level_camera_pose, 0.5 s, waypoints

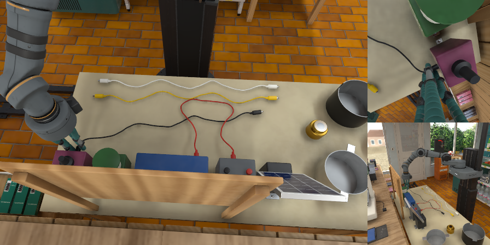R -322 722 273, 0 100 -5, 24 -4 -97, 19. Base. Camera 776, 0 90 44, 100 0 0
R419680318500600495524496403019 B500500500

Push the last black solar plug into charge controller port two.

R419680319500600495526496404034
